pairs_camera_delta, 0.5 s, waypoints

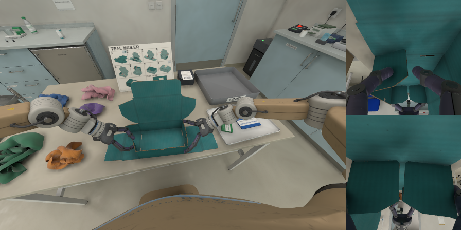R 49 109 585, -78 47 41, 13 76 -63, 126, tips 0 -87 137, 0 80 141. L -195 128 548, 59 47 66, -11 -76 64, 30, tips 0 23 146, 0 -24 147. Base. Head -10 50. Camera 560, 0 -64 -77

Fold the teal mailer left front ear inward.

R: position x=+1 y=+4 z=+3 rotation rx=-0.2 ry=-0.1 rz=-0.3 thumb thumb_x=+0 thumb_y=+11 thumb_z=+5 index index_x=+0 index_y=-20 index_z=+7 | L: position x=+69 y=+8 z=-2 rotation rx=-10.7 ry=+0.7 rz=-0.9 grip=-4 thumb thumb_x=+0 thumb_y=+0 thumb_z=+0 index index_x=+0 index_y=+3 index_z=-1 | base forward=+0 left=+0 turn_left=+0.0
